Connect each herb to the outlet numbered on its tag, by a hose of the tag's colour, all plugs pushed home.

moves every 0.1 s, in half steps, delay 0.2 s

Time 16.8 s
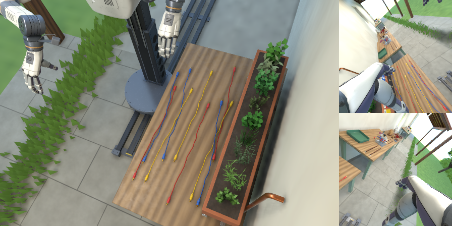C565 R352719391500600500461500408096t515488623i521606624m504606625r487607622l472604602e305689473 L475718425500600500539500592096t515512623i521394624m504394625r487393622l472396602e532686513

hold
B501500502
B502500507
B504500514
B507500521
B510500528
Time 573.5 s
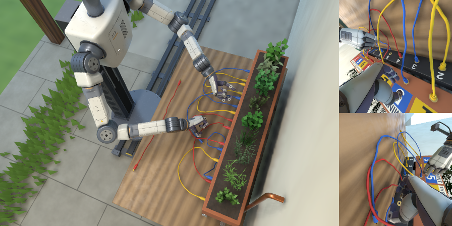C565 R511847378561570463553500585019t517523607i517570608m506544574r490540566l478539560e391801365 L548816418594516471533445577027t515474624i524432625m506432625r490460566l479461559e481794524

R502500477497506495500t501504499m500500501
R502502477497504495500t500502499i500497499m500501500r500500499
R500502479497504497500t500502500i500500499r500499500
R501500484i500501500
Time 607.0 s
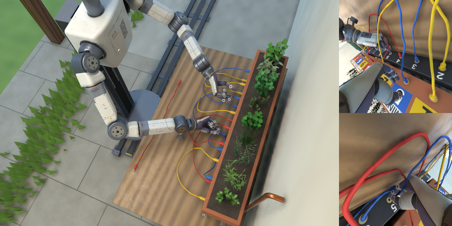C565 R528847375587516453532554578000t516548622i525550625m506546623r490543555l478542550e403801369 L548815418594516471533445577027t515474624i524432625m506432625r490460566l479461559e481794524

Rt499481503i500513502l500499502
Ri499508501l500500502
R499500499t500497500i498504500m500503500l500500502
Rm500502500
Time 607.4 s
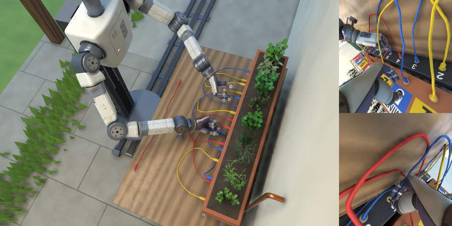C565 R528847375587516453532554578013t515533624i525562625m507559625r490540565l479539556e402801369 L548816418594516471533445577027t515474624i524432625m506432625r490460566l479461559e481794524

Rt500502500i499500500l500500502
Ri499499500
Ri499498500
Rt500501500i499497500
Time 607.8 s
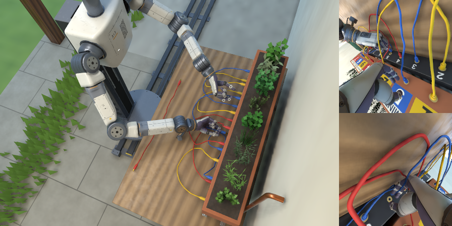C565 R528847374587516453532554578016t515532624i523565626m506561625r490541566l478539558e402801369 L548816418594516471533445577027t515474624i524432625m506432625r490460566l479461559e481794524

Ri500496499
R494494500501500501500
R486488498506502503500i500496499
R476480494513504504500
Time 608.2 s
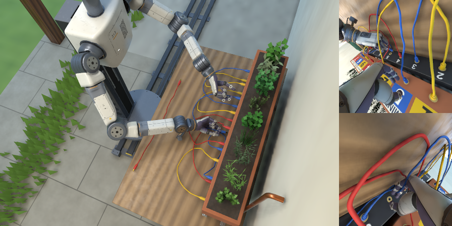C565 R528847374587516453532554577015t515533624i523563626m506561625r490541566l478540559e402801369 L548816418594516471533445577027t515474624i524432625m506432625r490460566l479461559e481794524

R467478495519506503500
R462482501527510506500
R458490505533512508500
R458494508536512508500
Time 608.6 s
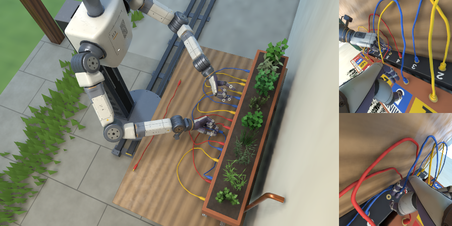C565 R524844374585522452533549581013t515533624i524560625m506561625r490541566l478540559e398800365 L548816418594516471533445577027t515474624i524432625m506432625r490460566l479461559e481794524

R458496508536512508500i500499500
R458498508537512509500
R461500508536512508500
R468508509536512508500m500500501e472502499
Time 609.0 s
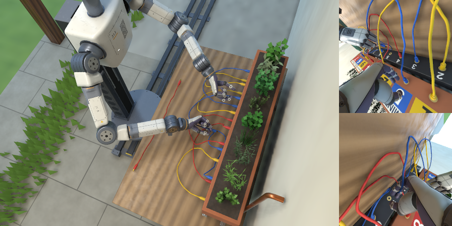C565 R513843376578541453539527588013t515533624i524560625m506561625r490541566l478540559e388799362 L548816418594516471533445577027t515474624i524432625m506432625r490460566l479461559e481794524

R474520511536512508500
R482522511532510507500
R488516508523508504500
R493510505513504504500i499500500
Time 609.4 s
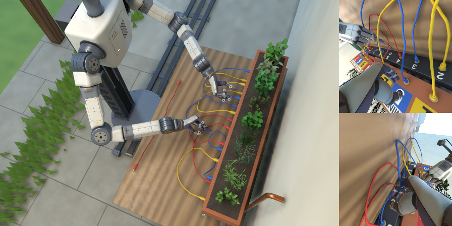C565 R506846378571557459546506589013t515533624i524560625m506561626r490541566l478540559e384799362 L548816418594516471533445577027t515474624i524432625m506432625r490460566l479461559e481794524

Ri500501500
hold
Rm500500499
hold
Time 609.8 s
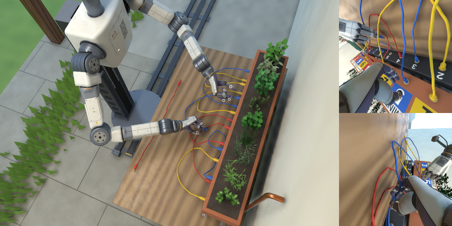C565 R505848379569561462548500588013t515533624i523560625m506561626r490541566l478540559e383799362 L548815418594516471533445577027t515474624i524432625m506432625r490460566l479461559e481794524

hold
hold
hold
hold
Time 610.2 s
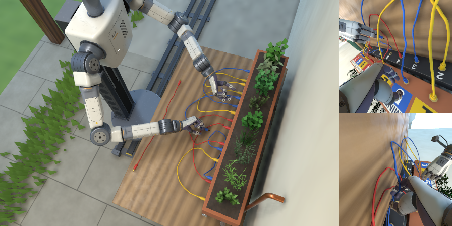C565 R505848379569561462548500588013t515533624i524561625m506561625r490541566l478540559e383799362 L548816418594516471533445577027t515474624i524432625m506432625r490460566l479461559e481794524

hold
R497508495
R494514492i500501501
R492518491
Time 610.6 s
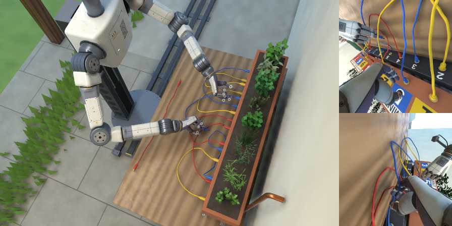C565 R505848379569561462548500588013t515533624i524561625m506561625r490541566l478540559e383799361 L548816418594516471533445577027t515474624i524432625m506432625r490460566l479461559e481794524

R494518492
R495510493
hold
R500500500i499499499
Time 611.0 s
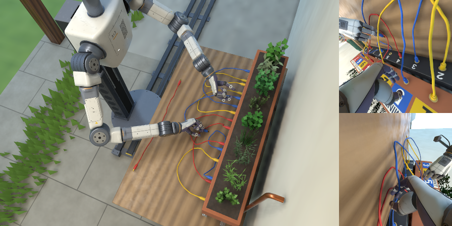C565 R504851377569561462548500588014t515533624i524562626m506561625r490541566l478540559e383797360 L548816418594516471533445577027t515474624i524432625m506432625r490460566l479461559e481794524

Rm500500501
hold
Ri500499500
Rt500498501i500503501m500499499
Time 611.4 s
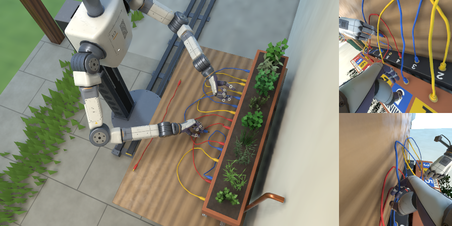C565 R504851377569561462548500588013t515533624i523561625m506561625r490541566l478540559e383797360 L548816418594516471533445577027t515474624i524432625m506432625r490460566l479461559e481794524

Rt500486503i500516503m499490490
Rt500471502i498532502m499485474
Rt500462499i495537498m500486460
Rt501468496i495528495m501494463
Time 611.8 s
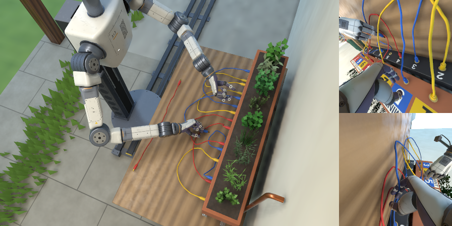C565 R504851377569561462548500588018t515529626i524566627m506558623r490541566l478540559e383797360 L548816418594516471533445577027t515474624i524432625m506432625r490460566l479461559e481794524

Ri494514496m501499480
Rt500493498i496505498m501498492
Rm500500496
hold
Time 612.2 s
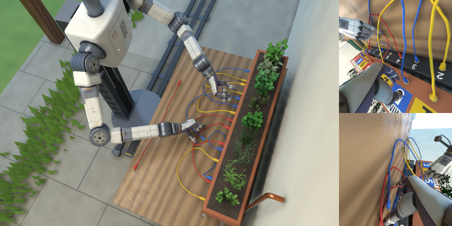C565 R504851377569561462548500588071t515489623i517605624m506544578r490541566l478540559e383797360 L548816418594516471533445577027t515474624i524432625m506432625r490460566l479461559e481794524

R499498499m500501498
R499494499
R497488497
R496484499
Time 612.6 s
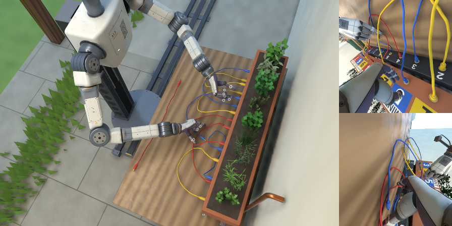C565 R504851377569561462548500588072t515488623i515606624m506544575r490541566l478540559e383797360 L548816418594516471533445577027t515474624i524432625m506432625r490460566l479461559e481794524

R494484497
R497484497t500502501i500498501
R497486497t500511501i500489501
R499492499t500512501i500489501
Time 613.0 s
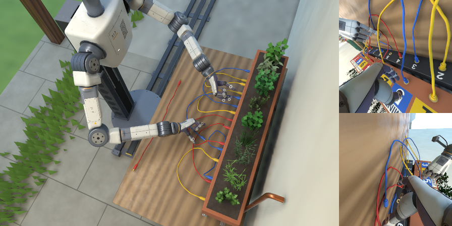C565 R503848376569561462548500588072t515488623i515606624m506544575r490541566l478540559e382796359 L548816418594516471533445577027t515474624i524432625m506432625r490460566l479461559e481794524

R499496499t500513501i499487498
Ri499487488
Ri501485483
Rt500500497i502489486
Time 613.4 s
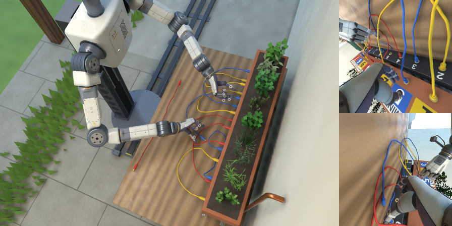C565 R503846376569561462548500588053t515500626i515593625m506544575r490541566l478540559e381796359 L548816418594516471533445577027t515474624i524432625m506432625r490460566l479461559e481794524

Rt500504493i501490493
R500500497t500509486i501491499
Rt500511484i500495500
Rt501510488i501497500
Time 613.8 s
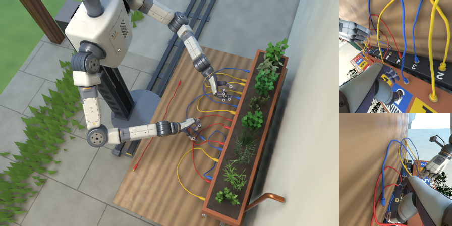C565 R503846376569561462548500588036t516507621i516573608m506544575r490541566l478540559e381795358 L548816418594516471533445577027t515474624i524432625m506432625r490460566l479461559e481794524

R500498500t501509494i500499500
Rt501509498
Rt500500499i500497499m500500499r500500499
Rt500496500i500499500m500500499r500499500
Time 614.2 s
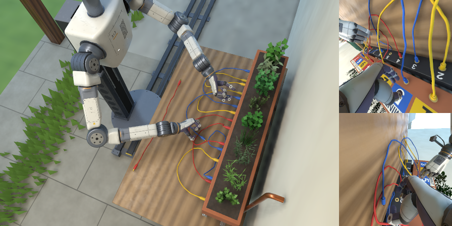C565 R502846375569561462548500588023t516519607i517569608m506544574r490541566l478540559e381795358 L548816418594516471533445577027t515474624i524432625m506432625r490460566l479461559e481794524

R499500499t500501500m500499500
Ri500501500m500500501
R505500497500504500500
R511504494501508501500t500502499i500497499m500501500
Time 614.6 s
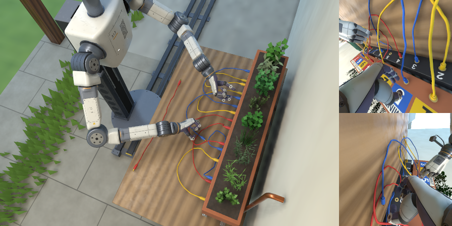C565 R502846375569561462548500588019t516521607i517568608m506543574r490540566l478540559e381795358 L548816418594516471533445577027t515474624i524432625m506432625r490460566l479461559e481794524

R518508489502512504500t501500500i500501500
R522508487503516505500t501501500i500501500
R525510484503520505500
R525510484504520504500t500501500
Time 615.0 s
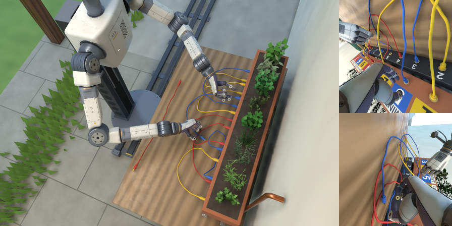C565 R505847373566563458554500584017t517524606i517568607m506544574r490540566l478540559e383800363 L548815418594516472533445577027t515474624i524432625m506432625r490460566l479461559e481794524

R522508487504516504500
R516506491502512504500
R508504494500508503500
hold
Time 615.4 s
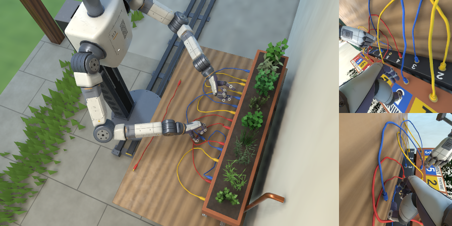C565 R509849370558566453564499577016t517525606i517569607m506544574r490540566l478540559e387805369 L548816418594516472533445577027t515474624i524432625m506432625r490460566l479461559e481794524

hold
hold
hold
hold
R501500501
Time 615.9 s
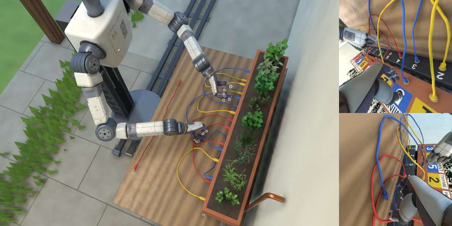C565 R510849370556567451566500575016t517525606i517569607m506544574r490540566l478540559e388805370 L548816418594516471533445577027t515474624i524432625m506432625r490460566l479461559e481794524

hold
R503500500
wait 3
R496512502
R493526502500502500500
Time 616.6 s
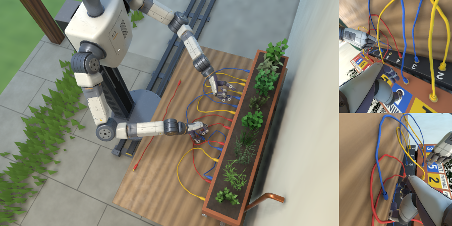C565 R510849370556567451566500575016t517525606i517569607m506544574r490540566l478540559e388805370 L548816418594516471533445577027t515474624i524432625m506432625r490460566l479461559e481794524

R493536502
R497534500t500505500i500495500
R499524501
R500512500
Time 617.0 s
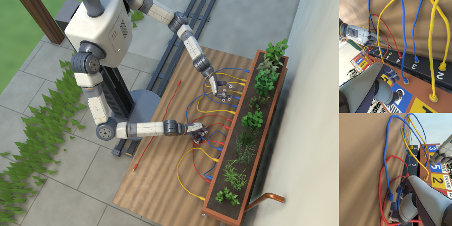C565 R509855370556567451566500575015t517526606i517568607m506544574r490540566l478540559e388807372 L548816418594516471533445577027t515474624i524432625m506432625r490460566l479461559e481794524

R500506500i500495500
Rt500501500
Rt500502500i500495500
Rt500503500i500495500
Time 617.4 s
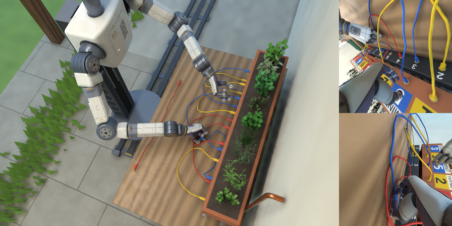C565 R509857370556567451566500575008t517530606i518563608m506544574r490540566l478540559e388807372 L548816418594516471533445577027t515474624i524432625m506432625r490460566l479461559e481794524

Rt500504500i500495500
Ri501495500
Rt501501498i501498498
Rt501505496i501494495m500500497r500500498l501500498
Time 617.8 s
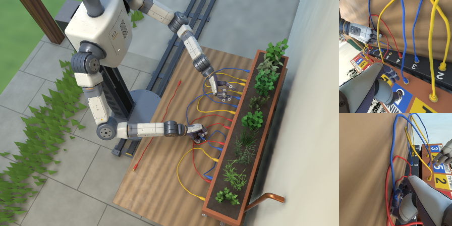C565 R509857370556567451566500575003t517533607i518558609m506544574r490540566l478540559e388807372 L548816418594516471533445577027t515474624i524432625m506432625r490460566l479461559e481794524

Rt502510494i502490493r500500497
Rm500500497r500500497l501500497
Rt501511495i502488494m500500497r500500497
Rm500500497r500500497l500500498
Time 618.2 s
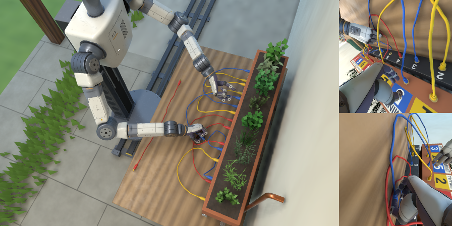C565 R509857370556567451566500575003t518533606i519558608m506544571r490540564l479540557e388807372 L548816418594516471533445577027t515474624i524432625m506432625r490460566l479461559e481794524

Rm500500497r500500497l500500498
Rm500500497r500500497l500500498
hold
Rm500500497r500501497l500501498
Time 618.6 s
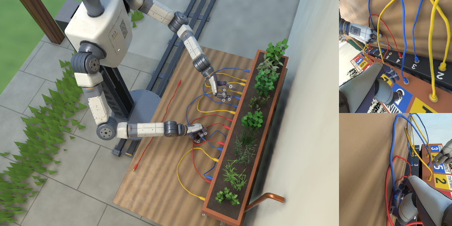C565 R509857370556567451566500575003t518533607i518558608m506544567r490539560l479540554e388807372 L548815418594516471533445577027t515474624i524432625m506432625r490460566l479461559e481794524

R499502499
Rm500500497l500501498
hold
Rm500501498r499501499l500501499
hold
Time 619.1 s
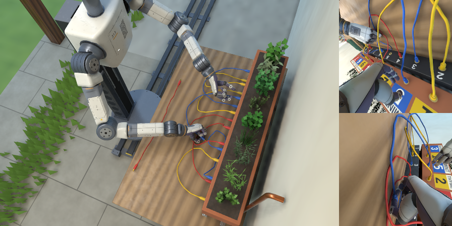C565 R509857370556567451566500575003t518533607i518558608m506544564r491540557l478541552e388807372 L548815418594516471533445577027t515474624i524432625m506432625r490460566l479461559e481794524

hold
R497494500r500502499l500500499
R495482503500498500500
R495466503500492500500
R497456503500486500500e495470463
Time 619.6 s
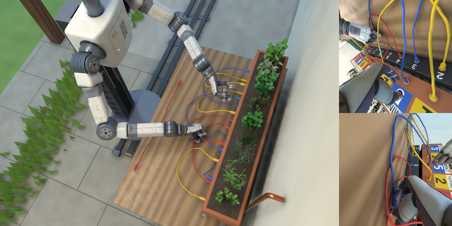C565 R509857370556567451566500575003t518533607i518558608m506545562r490542556l478542551e387807372 L548816418594516471533445577027t515474624i524432625m506432625r490460566l479461559e481794524

R504452498500478500500e507452444
R512458492500472500500e519438434
R523472480500468500500e534440444
R534486474500468500500e544464475
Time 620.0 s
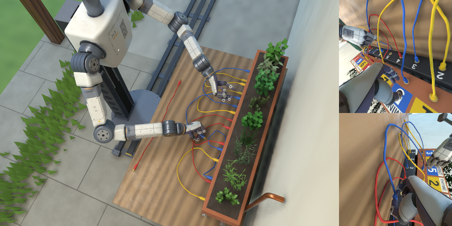C565 R509848371561567458557500582003t518533607i518558608m506545562r490543556l478542551e388798361 L548815418594516471533445577027t515474624i524432625m506432625r490460566l479461559e481794524

R548494476501476499500
R556498486501486499500t501512494i503487493
R555500504
R552502520
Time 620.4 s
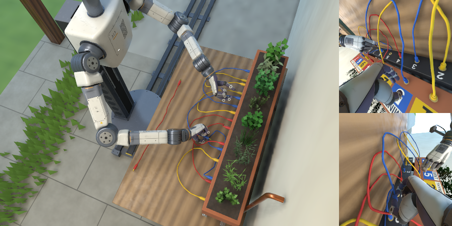C565 R515845367568567469541500591003t518533607i518558608m506545562r490543556l478542551e395793358 L548815418594516472533445577027t515474624i524432625m506432625r490460566l479461559e481794524

R545504537
R538506545
R528512538500500500500
R520518526
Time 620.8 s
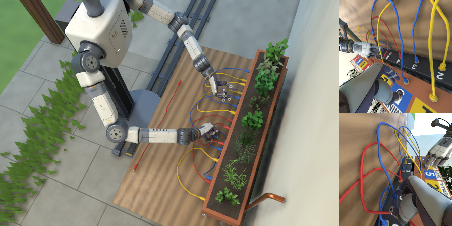C565 R526845370569567471539500592003t518533607i518557609m506545562r490543556l478542551e406795363 L548816418594516472533445577027t515474624i524432625m506432625r490460566l479461559e481794524

R511520512
R504518504t501513493
hold
hold
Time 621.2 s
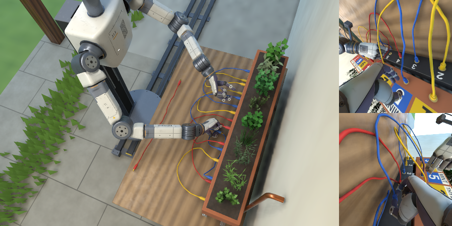C565 R531849376569567471539500592003t518533607i518557609m506545562r490543556l478542551e412797368 L548816418594516472533445577027t515474624i524432625m506432625r490460566l479461559e481794524

hold
R504502498
R511502497499500499500
R515502495498500496500
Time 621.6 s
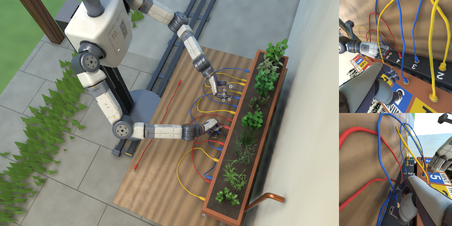C565 R531850376569567471539500592003t518533607i518557609m506545562r490543556l478542551e412797368 L548815418594516471533445577027t515474624i524432625m506432625r490460566l479461559e481794524

R515502495
R515500495498500496500
R512500495
R507502495
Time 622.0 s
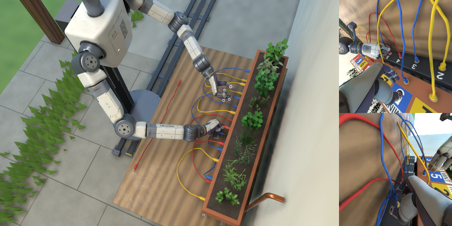C565 R535850375571564471539500592003t518533607i518557609m506545562r490543556l478542551e415797371 L548816418594516472533445577027t515474624i524432625m506432625r490460566l479461559e481794524

hold
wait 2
R503498500
hold
R504498498
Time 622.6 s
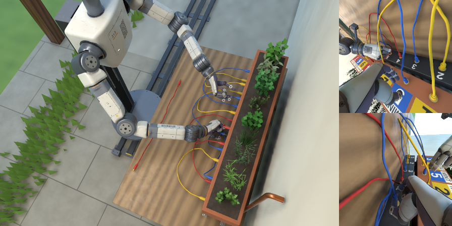C565 R535850374571564471539500592003t518533607i518557609m506545562r490543556l478542551e416797371 L548816418594516471533445577027t515474624i524432625m506432625r490460566l479461559e481794524

R505498497
R508498497
R507500498
R505500497
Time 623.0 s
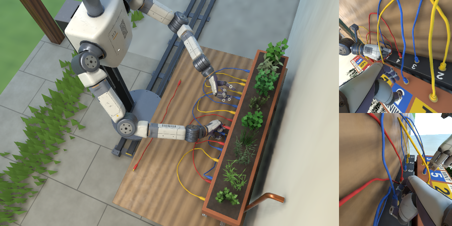C565 R536850374571564470539500592003t518533607i518557609m506545562r490543556l478542551e417797372 L548816418594516471533445577027t515474624i524432625m506432625r490460566l479461559e481794524

R505500497
R505500497
hold
hold
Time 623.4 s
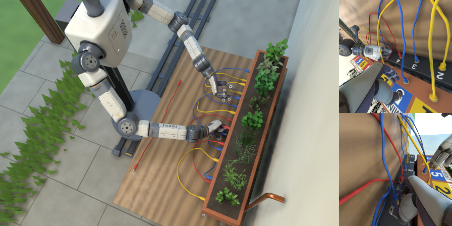C565 R537850374571564471538500592003t518533607i518557609m506545562r490543556l478542551e418797372 L548815418594516471533445577027t515474624i524432625m506432625r490460566l479461559e481794524

Rt502520488i504481487m500500501r500500501l501500501
Rt503528480i506474479
Rt504529479i507474478
R505500497r500500499
R508500494i507473478
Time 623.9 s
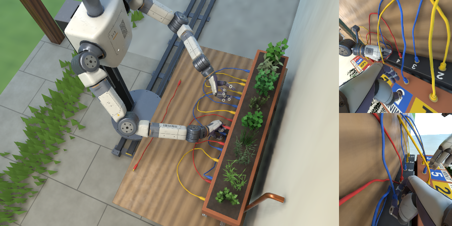C565 R537850374571564471538500592003t518533607i519557609m506545563r490543557l478542551e418797372 L548815418594516471533445577027t515474624i524432625m506432625r490460566l479461559e481794524

R509498492500500500500l500500499
R512498492
R514498491
hold
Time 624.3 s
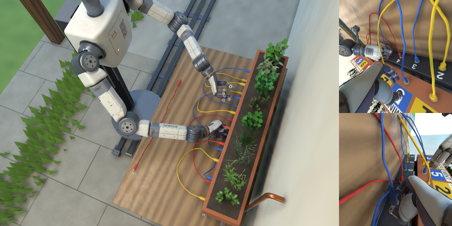C565 R538850374571564471538500592003t519534607i518558609m506545563r490543556l478542551e418797373 L548815418594516471533445577027t515474624i524432625m506432625r490460566l479461559e481794524

R511500491
hold
hold
hold
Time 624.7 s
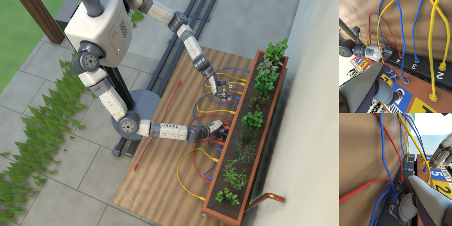C565 R538850373571564471538500593003t520534607i518558609m506545563r490543556l478542551e419796373 L548815418594516471533445577027t515474624i524432625m506432625r490460566l479461559e481794524

R508500491499502499500
R509500490497502495500
R511500488497500492500
R512500487497500492500
R513500485497502492500
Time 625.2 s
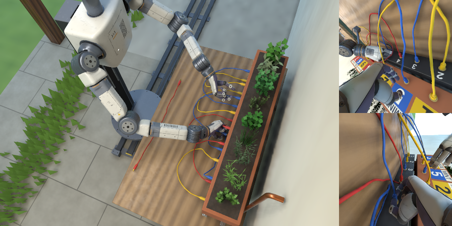C565 R538850373572563471538500592003t520534607i518558609m506545563r490543556l478542551e419797373 L548815418594516471533445577027t515474624i524432625m506432625r490460566l479461559e481794524

R513498485495502493500
hold
hold
hold
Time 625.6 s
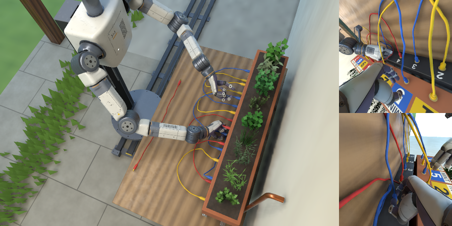C565 R539850373576558469537500593002t521534607i518558608m506545563r490543556l478542551e418798375 L548815418594516471533445577027t515474624i524432625m506432625r490460566l479461559e481794524

hold
hold
R509498490
R512498489
